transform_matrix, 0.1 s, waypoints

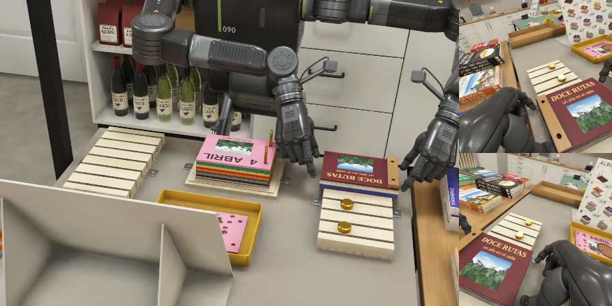R 488 249 843, -1 42 -91, 100 2 0, 42, tips 15 8 124, 15 85 125, 6 43 74, -10 40 66, -22 39 60. L 483 442 842, 1 -42 -91, -100 -2 0, 42, tips 15 -8 124, 15 -86 125, 6 -44 74, -10 -40 66, -22 -39 60. Camera 1547 304 1531, -82 -19 -54, -24 97 2
right matrix: -0.020 1.000 -0.013 0.488 0.907 0.024 0.421 0.249 0.422 -0.003 -0.907 0.843; gripper: 0.042; thumb: 0.015 0.008 0.124; index: 0.015 0.085 0.125; middle: 0.006 0.043 0.074; ring: -0.010 0.040 0.066; little: -0.022 0.039 0.060
left matrix: 0.019 -1.000 0.009 0.483 -0.906 -0.021 -0.422 0.442 0.422 0.000 -0.906 0.842; gripper: 0.042; thumb: 0.015 -0.008 0.124; index: 0.015 -0.086 0.125; middle: 0.006 -0.044 0.074; ring: -0.010 -0.040 0.066; little: -0.022 -0.039 0.060

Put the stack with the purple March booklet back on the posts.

right matrix: -0.021 1.000 -0.011 0.489 0.906 0.024 0.422 0.262 0.422 -0.001 -0.907 0.830; gripper: 0.041; middle: 0.006 0.043 0.075; little: -0.021 0.039 0.059
left matrix: 0.020 -1.000 0.012 0.484 -0.906 -0.023 -0.422 0.430 0.423 -0.002 -0.906 0.830; gripper: 0.041; index: 0.015 -0.085 0.125; ring: -0.009 -0.040 0.066; little: -0.021 -0.039 0.060
